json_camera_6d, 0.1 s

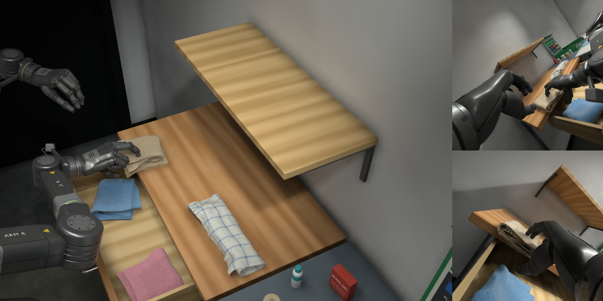R -287 37 1418, 57 34 75, 66 -73 -17, 73, tips 15 4 124, 23 92 125, 6 92 125, -10 41 66, -21 39 59. L -426 -127 1397, 62 72 30, -68 30 67, 26, tips 15 -26 124, 24 -67 125, 6 -67 125, -10 -40 66, -22 -39 59. Base. Camera 1771, -1 -73 -68
{"right": {"position": [-0.287, 0.037, 1.418], "rotation": [-0.486, -0.592, 0.643, 0.661, -0.730, -0.172], "gripper": 0.073, "thumb": [0.015, 0.004, 0.124], "index": [0.023, 0.092, 0.125], "middle": [0.006, 0.092, 0.125], "ring": [-0.010, 0.041, 0.066], "little": [-0.021, 0.039, 0.059]}, "left": {"position": [-0.426, -0.127, 1.397], "rotation": [-0.394, 0.619, -0.680, -0.679, 0.302, 0.669], "gripper": 0.026, "thumb": [0.015, -0.026, 0.124], "index": [0.024, -0.067, 0.125], "middle": [0.006, -0.067, 0.125], "ring": [-0.010, -0.040, 0.066], "little": [-0.022, -0.039, 0.059]}, "base": [0.000, 0.000, 0.000]}

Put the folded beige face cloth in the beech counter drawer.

{"right": {"position": [-0.283, 0.035, 1.419], "rotation": [-0.486, -0.590, 0.645, 0.638, -0.744, -0.199], "gripper": 0.064, "thumb": [0.015, 0.008, 0.124], "index": [0.023, 0.088, 0.125], "middle": [0.006, 0.087, 0.125], "ring": [-0.010, 0.041, 0.065], "little": [-0.021, 0.039, 0.059]}, "left": {"position": [-0.426, -0.127, 1.397], "rotation": [-0.394, 0.619, -0.679, -0.679, 0.302, 0.669], "gripper": 0.026, "thumb": [0.015, -0.026, 0.124], "index": [0.024, -0.067, 0.125], "middle": [0.006, -0.067, 0.125], "ring": [-0.010, -0.040, 0.066], "little": [-0.021, -0.039, 0.059]}, "base": [0.000, 0.000, 0.000]}
